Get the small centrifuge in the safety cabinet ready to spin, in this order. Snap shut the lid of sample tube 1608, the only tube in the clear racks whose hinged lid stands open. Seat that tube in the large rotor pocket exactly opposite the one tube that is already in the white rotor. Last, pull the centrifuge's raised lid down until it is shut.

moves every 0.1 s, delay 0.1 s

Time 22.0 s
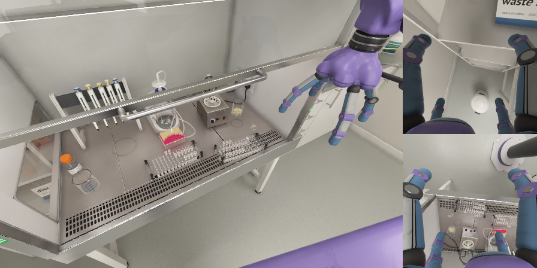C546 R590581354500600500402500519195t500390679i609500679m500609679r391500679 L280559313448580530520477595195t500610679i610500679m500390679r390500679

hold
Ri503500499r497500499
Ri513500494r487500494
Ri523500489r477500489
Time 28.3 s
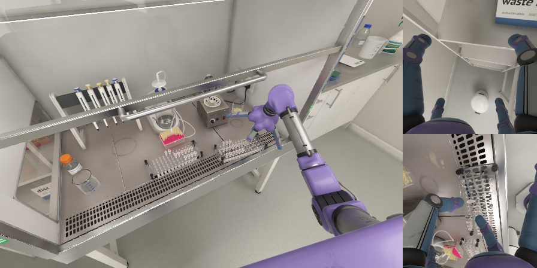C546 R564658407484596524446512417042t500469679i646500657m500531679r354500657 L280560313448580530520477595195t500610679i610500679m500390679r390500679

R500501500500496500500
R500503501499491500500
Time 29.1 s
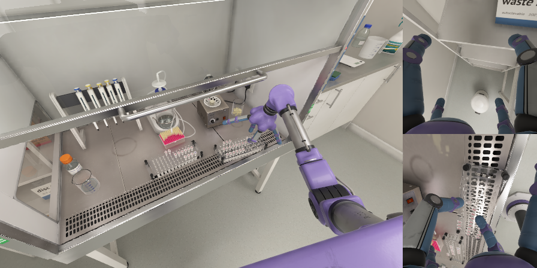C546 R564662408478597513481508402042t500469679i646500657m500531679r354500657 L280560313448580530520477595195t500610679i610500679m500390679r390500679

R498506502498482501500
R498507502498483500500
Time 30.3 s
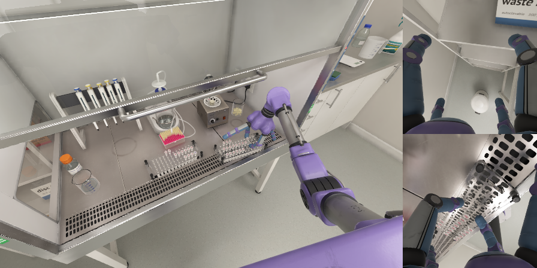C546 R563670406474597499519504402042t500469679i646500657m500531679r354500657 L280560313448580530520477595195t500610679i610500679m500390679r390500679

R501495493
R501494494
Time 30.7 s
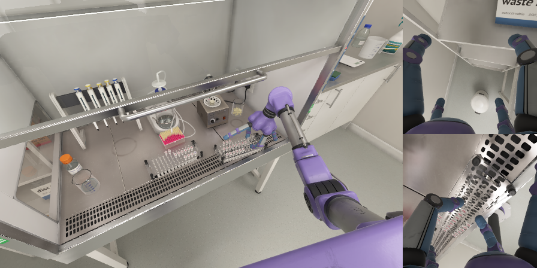C546 R564668403474597499519504402042t500469679i646500657m500531679r354500657 L280560313448580530520477595195t500610679i610500679m500390679r390500679

R502497492
R501497492
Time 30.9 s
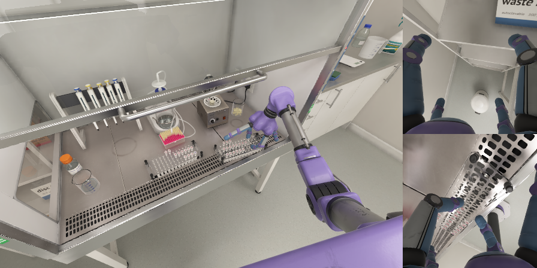C546 R564667401474597499519504402042t500469679i646500657m500531679r354500657 L280559313448580530520477595195t500610679i610500679m500390679r390500679

R501499492
R501501493
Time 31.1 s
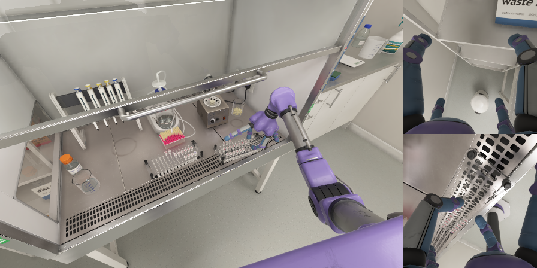C546 R565666400474597499519504402042t500469679i646500657m500531679r354500657 L280560313448580530520477595195t500610679i610500679m500390679r390500679

R501503495
R501505498
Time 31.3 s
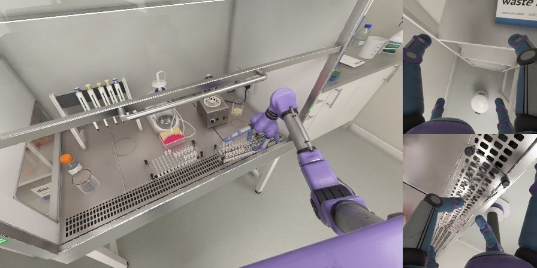C546 R565667398474597499519504402042t500469679i646500657m500531679r354500657 L280560313448580530520477595195t500610679i610500679m500390679r390500679

R500507499
R500509499
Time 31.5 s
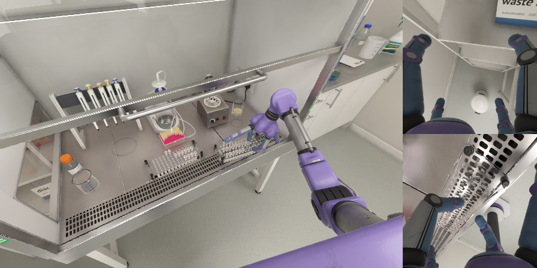C546 R565667399474597500519505402041t500470679i646500657m500531679r354500657 L280560313448580530520477595195t500610679i610500679m500390679r390500679

R500512498
R500514497
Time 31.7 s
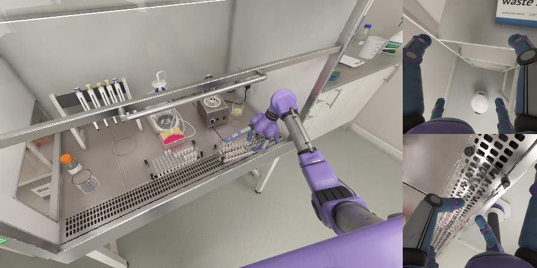C546 R565668399474597501519506402040t500471678i646500657m500531679r354500657 L280560313448580530520477595195t500610679i610500679m500390679r390500679

R500517496
R500519495
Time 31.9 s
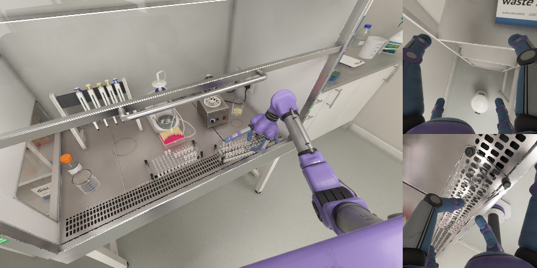C546 R565668399474596502519508402040t500471677i646500657m500531679r354500657 L280560313448580530520477595195t500610679i610500679m500390679r390500679

R500520495t500497502
hold
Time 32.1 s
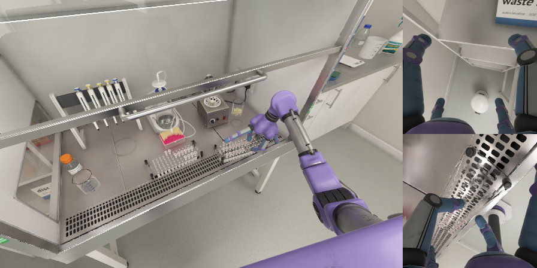C546 R564668399473596503519509402039t500472677i646500657m500531679r354500657 L280560313448580530520477595195t500610679i610500679m500390679r390500679

Rt500496504
Rt500495504
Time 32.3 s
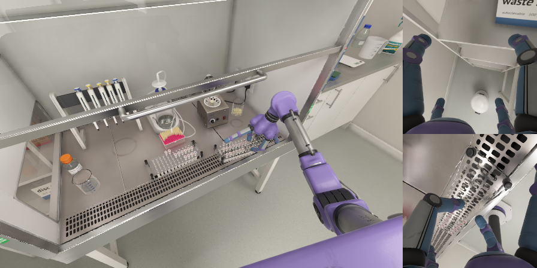C546 R564668399473596504519509402039t500471677i646500657m500531679r354500657 L280560313448580530520477595195t500610679i610500679m500390679r390500679

hold
R501520494t500494504
